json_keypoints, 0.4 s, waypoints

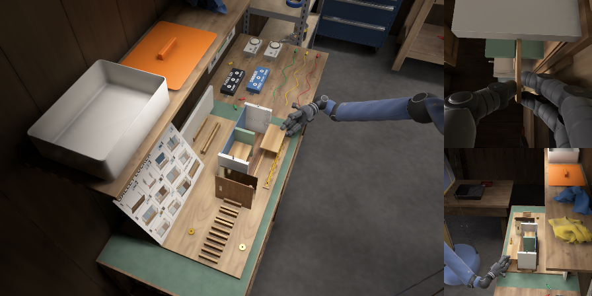R 831 -571 115, 43 90 -5, -4 -3 -100, 0, tips 0 -11 176, 15 11 177, -15 12 177. Base. Camera 615 493 1332, 28 -54 -79, -89 -45 -1
{"arm": {"points": [779.7, -679.7, 120.9, 831.5, -571.1, 125.1, 830.7, -571.8, 105.1], "thumb": [0.0, -10.6, 175.9], "index": [15.2, 10.8, 177.3], "middle": [-15.2, 12.2, 177.4]}, "base": [0.0, 0.0, 0.000]}

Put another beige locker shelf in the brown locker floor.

{"arm": {"points": [783.5, -679.0, 121.0, 835.5, -570.4, 125.6, 834.7, -571.1, 105.3], "thumb": [0.0, 14.7, 162.4], "index": [15.2, -8.6, 168.0], "middle": [-15.2, -8.1, 168.1]}}
